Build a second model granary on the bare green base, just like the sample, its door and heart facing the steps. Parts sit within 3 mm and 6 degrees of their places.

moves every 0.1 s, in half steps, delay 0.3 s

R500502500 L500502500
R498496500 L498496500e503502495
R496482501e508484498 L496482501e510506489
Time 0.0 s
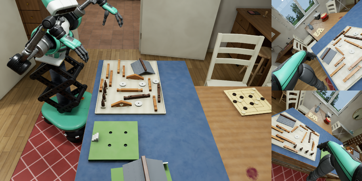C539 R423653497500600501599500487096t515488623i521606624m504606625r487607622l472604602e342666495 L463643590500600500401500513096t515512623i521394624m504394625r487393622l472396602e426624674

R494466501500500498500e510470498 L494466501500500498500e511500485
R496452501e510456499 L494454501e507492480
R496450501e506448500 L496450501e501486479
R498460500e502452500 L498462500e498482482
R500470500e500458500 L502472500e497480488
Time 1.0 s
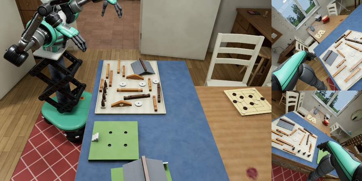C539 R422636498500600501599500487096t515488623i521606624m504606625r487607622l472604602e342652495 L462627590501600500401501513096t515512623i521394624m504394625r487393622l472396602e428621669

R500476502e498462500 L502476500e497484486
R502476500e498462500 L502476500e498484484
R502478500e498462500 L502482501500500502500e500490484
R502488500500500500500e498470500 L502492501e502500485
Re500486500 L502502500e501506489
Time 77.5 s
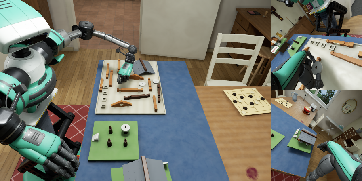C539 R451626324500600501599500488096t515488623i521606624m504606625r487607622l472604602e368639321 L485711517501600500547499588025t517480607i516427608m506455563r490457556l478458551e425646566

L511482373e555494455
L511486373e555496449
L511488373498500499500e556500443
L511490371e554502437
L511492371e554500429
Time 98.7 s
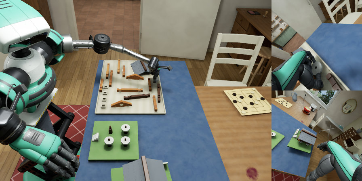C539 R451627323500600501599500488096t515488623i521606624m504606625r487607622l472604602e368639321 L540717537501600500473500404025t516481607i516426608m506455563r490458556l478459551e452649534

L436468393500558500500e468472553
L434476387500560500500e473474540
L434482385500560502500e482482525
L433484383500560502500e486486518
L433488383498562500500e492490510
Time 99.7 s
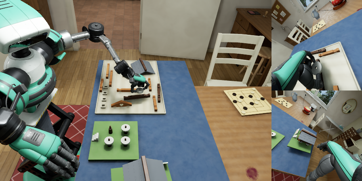C539 R451627324500600501599500488096t515488623i521606624m504606625r487607622l472604602e368639321 L508703482503600500404502471025t516481607i516426608m506455563r490458556l478459551e443641550

L433500383498560500500e523494467
L431504383500560500500e527498460
L433502383500562498500e527498454
L436506386498560500500e528500448
L439510392498556500500e527500446
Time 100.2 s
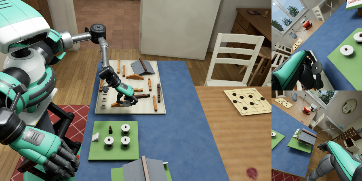C539 R451627324500600501599500488096t515488623i521606624m504606625r487607622l472604602e368639321 L492702454502600499402503520025t516481607i516426608m506455563r490458556l478459551e447640544

L448518408498548500500e523504451
L460524432498536500500e516508457
L477526458498522500500e509508477
L489524482
L497518497498502500500t499495499i501507497r500499499l500499500
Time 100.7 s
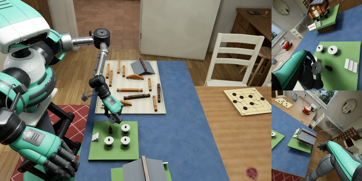C539 R451627323500600501599500488096t515488623i521606624m504606625r487607622l472604602e368639321 L475705426502600498425503566025t516481607i516426608m506455563r490458556l478459551e455642528

hold
hold
hold
hold
L500504502
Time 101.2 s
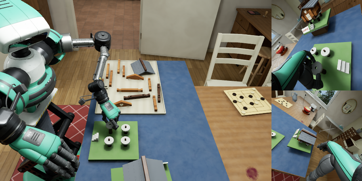C539 R451627324500600501599500488096t515488623i521606624m504606625r487607622l472604602e368639321 L473708424502600497428503569026t516481607i516426608m506455563r490457556l478458551e456644527

L499506502499500504500
L499508502
L500510500
L500512500
L500512500
L500512500
L500514500
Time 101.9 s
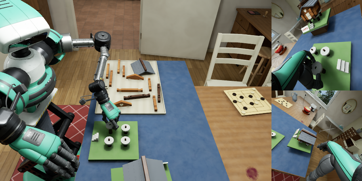C539 R451627323500600501599500488096t515488623i521606624m504606625r487607622l472604602e368639321 L473709424500600496428502569026t516481607i516426608m506455563r490457556l478458551e455645527

L500514500
L500512500
L500512500
L500512500
hold
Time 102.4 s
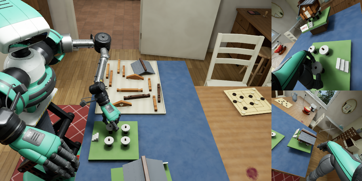C539 R451627323500600501599500488096t515488623i521606624m504606625r487607622l472604602e368639321 L473712424500600496428502569026t516481607i516426608m506455563r490457556l478458551e455646527

hold
hold
L500504500t500497499i501504499
Lt499500500i500501500
Lt499501500i500499500
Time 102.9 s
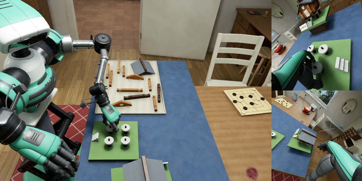C539 R451627323500600501599500488096t515488623i521606624m504606625r487607622l472604602e368639321 L473714424500600496428502569026t516481607i516426607m506455563r490457556l478458551e455647527

Lt498502501i499498500
L500502500t499503501i500497500
L500498500t500503502i500497500
L498486500t500505504i499495504m500501504r500501504l501502502
L501472504t501503502m500502507l500501503
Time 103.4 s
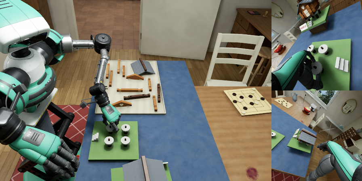C539 R451627323500600501599500488096t515488623i521606624m504606625r487607622l472604602e368639321 L473714424500600496428502569029t514483607i516424608m506455563r490457556l478458551e455648526

L508452515m500502508r500502507l501502506e496462517
L513438526m500500506l500501504e491452531
L517446535m500499504r500500504
L518466537t501497497i501503496m500499503r500500504l501501503
L515484527t501492496i501508496
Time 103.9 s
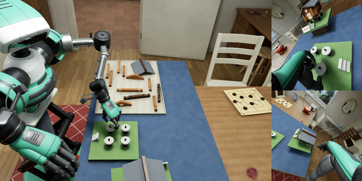C539 R451627323500600501599500488096t515488623i521606624m504606625r487607622l472604602e368639321 L475706426500600496428503569034t515487610i515419612m506457570r490459561l478460555e455644528

L508498516t501489497i501511497
L504504507t501489499i501510499
Lt500494500i500502500
Lt500500499i500501499m500500499r500500499l500499499
Lt499505500i500502500m500501500r500501500l500499500
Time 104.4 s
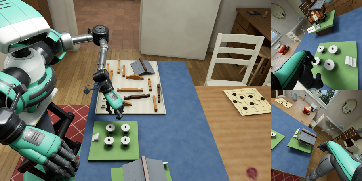C539 R451627323500600501599500488096t515488623i521606624m504606625r487607622l472604602e368639321 L478699433500600496428503569019t517477607i517430608m506456574r490459566l479461559e452639536

Lt501500500i500505500
Li500503502m500500501l500500501
Lt501501507i499495509m500499504
Lt501514515i500481516m499491529
Lt501525517i502469515m498465547
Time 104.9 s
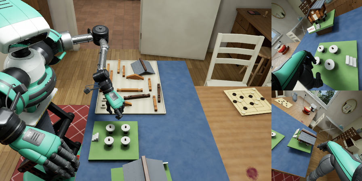C539 R451627323500600501599500488096t515488623i521606624m504606625r487607622l472604602e368639321 L478700433500600496428502569016t517476607i517433608m506457574r490460566l479461559e452639536

Lt497531510i507469507m500440544
Lt499524502i504484501m501445523
Lt498513499i505492499m501472506
Lt499505499m501489499
hold
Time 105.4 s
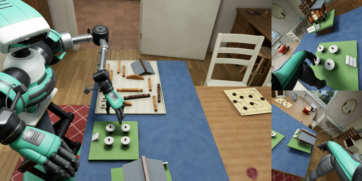C539 R451627323500600501599500488096t515488623i521606624m504606625r487607622l472604602e368639321 L478700433500600496428502569091t516507624i521397625m505405626r490460566l479461560e452639536

hold
L505496513500502500500t500496501i500508501m500505500
L511490528500506500500t500490501i500514501m500512500
L520488545500512500500t500489501i500514501m500512500
L526492555500516500500t500487500i500511500m500512500
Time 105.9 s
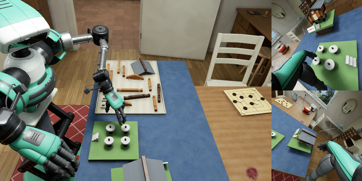C539 R451627323500600501599500488096t515488623i521606624m504606625r487607622l472604602e368639321 L478699434500600497428502570096t515511623i524396625m506395625r490460566l479461560e451639537

L531498566500518500500t500488500i500511500m500512500e465486550
L533502574502520500500t499488500i500511500m500512500
L537504579502522500500t500487500i500511500m500512500
L538508583502524501500t500489500i500512500m500512500
L538512585500524500500t500490500i500512500m500512500
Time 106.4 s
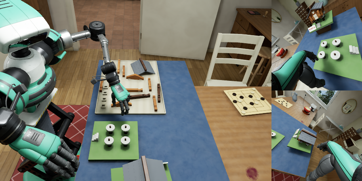C539 R451626324500600501599500488096t515488623i521606624m504606625r487607622l472604602e368639321 L485697447500600497437502578065t515494624i524415626m506413625r490460566l479461560e446637547

L540514583500524500500t500491500i500506500m500510500
L540516583502522500500t500491500i500505500m500505500
L537518581502522500500t500500499m500501500
L537522581502524500500t500496499i500505499m500503499r500499498l500500499
L537526579502524500500t500498500i500501500m500501500r500499500l501500500e493506506
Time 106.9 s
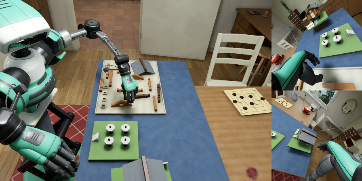C539 R451627324500600501599500488096t515488623i521606624m504606625r487607622l472604602e368639321 L496699471500600498456502590032t515477625i524431626m506431625r490460566l479461560e435640558

L533530572502520500500t500496500i500502500m500502500
L530532562501518498500t500493499i500503499m500503499r500500498l500500498
L522534548501514498500t499500500i500499500m500501500r500501500l500500501
L515536535502510500500t500501500m500499500r500500501l500500501
L510532524500506500500t500503501
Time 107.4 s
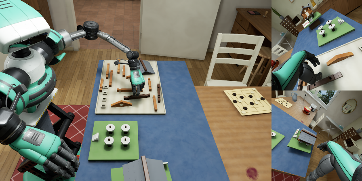C539 R451627324500600501599500488096t515488623i521606624m504606625r487607622l472604602e368639321 L505705489500600499473501596025t515474624i524434626m506433625r490459566l479461559e433643560

L508528516500504500500
L504522507
L500516502
L500510500
hold
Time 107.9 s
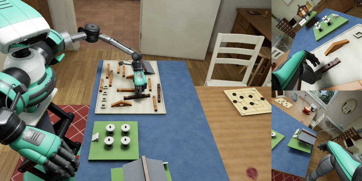C539 R451627324500600501599500488096t515488623i521606624m504606625r487607622l472604602e368639321 L508713496500600499480501598026t515474624i524433625m506432625r490460566l479461560e434647558

hold
hold
L500514502
L500528502502502500500
L500532500
L502524500t500496500i500503500m500502500
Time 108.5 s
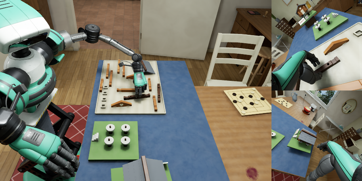C539 R451627323500600501599500488096t515488623i521606624m504606625r487607622l472604602e368639321 L508715496501600500480501598026t515474624i524433625m506432625r490460566l479461560e435647558

L500516500t500494500i500505500m500504500
Li500505500m500504500
L500504500t500495500i500506500m500504500
L500504500t500496500i500506500m500504500
Lt500496500i500504500m500504500
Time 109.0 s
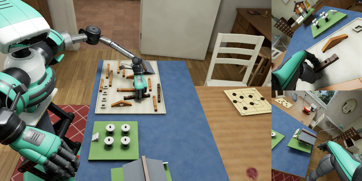C539 R451627323500600501599500488096t515488623i521606624m504606625r487607622l472604602e368639321 L508720497501600500481500598020t515470624i524436626m506435625r490460566l479461560e435649557

L500500500t500501499i500500499m500504500
L500486500t500500499m500502500
L500472500t501492498i499506499m500502499r500500499l500500499e499480504
L500472500t501484496i499509498m500504498r500500497l500500497
L500480500t502480494i498511497m500506497l501500497
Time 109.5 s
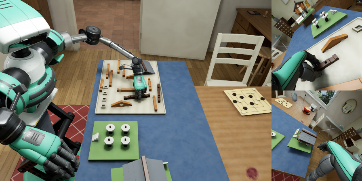C539 R451627323500600501599500488096t515488623i521606624m504606625r487607622l472604602e368639321 L508720497501600500480500598014t515468625i524440626m506439625r490460566l479461560e435649557

Lm500507496r500500497
Li498510496m499508496r500500497l501499497
L500502500
Lm499507497r500500497
L500498500r500500497l500500498
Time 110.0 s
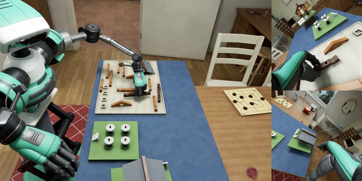C539 R451627323500600501599500488096t515488623i521606624m504606625r487607622l472604602e368639321 L508715497501600500481500598011t514466624i524441626m507440625r490460563l479461557e435647558

L498480492
L495462479r500499497l500500498
L487448450498502500500
L480446421t503482494i498510497l500499498
L473454395499504502500e527476477
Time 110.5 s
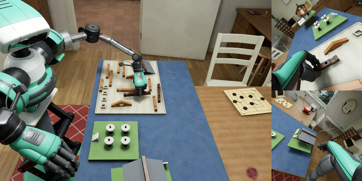C539 R451627324500600501599500488096t515488623i521606624m504606625r487607622l472604602e368639321 L508713496501600500481500598011t514467624i524441625m506440625r490460559l479460554e435646558

L470464384499504502500r499499499e535476466
L470474380499504502500e536482462
L469480378498504500500e543484450
L467490376498504500500i498511496r500499499l500499499e543486444
L469490376498504500500e542486438
